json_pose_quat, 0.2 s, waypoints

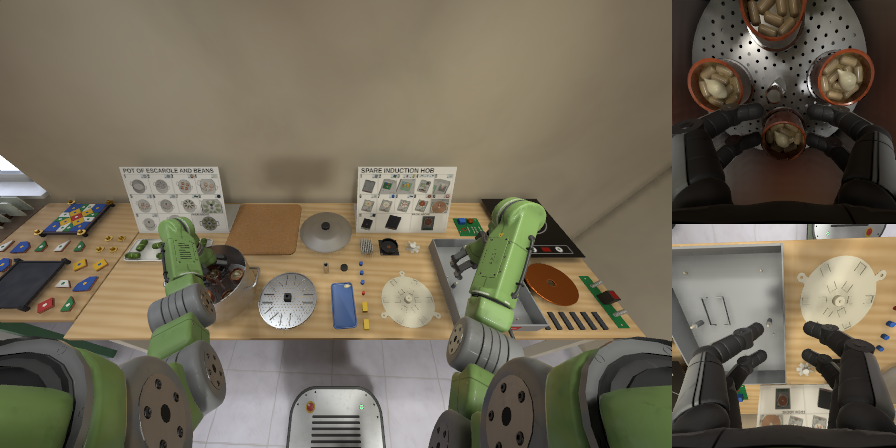R 455 -411 203, 0 0 -100, 0 100 0, 43, tips 18 -30 146, 18 30 146, -18 30 146, -18 -30 146. L 504 455 56, -11 -9 -99, -64 77 0, 42, tips 18 30 131, 18 -28 130, -18 -32 131, -18 33 132. Base. Head 0 49. Camera 112 0 830, 65 0 -76, 0 -100 0
{"right": {"position": [0.455, -0.411, 0.203], "rotation": [0.000, 0.000, 1.000, 0.000], "gripper": 0.043, "thumb": [0.018, -0.030, 0.146], "index": [0.018, 0.030, 0.146], "middle": [-0.018, 0.030, 0.146], "ring": [-0.018, -0.030, 0.146]}, "left": {"position": [0.504, 0.455, 0.056], "rotation": [0.068, 0.339, -0.938, 0.024], "gripper": 0.042, "thumb": [0.018, 0.030, 0.131], "index": [0.018, -0.028, 0.130], "middle": [-0.018, -0.032, 0.131], "ring": [-0.018, 0.033, 0.132]}, "base": [0.000, 0.000, 0.000], "head": [0.001, 0.861]}

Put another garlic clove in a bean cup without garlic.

{"right": {"position": [0.455, -0.411, 0.202], "gripper": 0.044}, "left": {"position": [0.505, 0.453, 0.056], "rotation": [0.067, 0.382, -0.921, 0.027], "gripper": 0.044, "index": [0.018, -0.030, 0.130], "middle": [-0.018, -0.029, 0.131], "ring": [-0.018, 0.029, 0.130]}, "head": [-0.002, 0.861]}
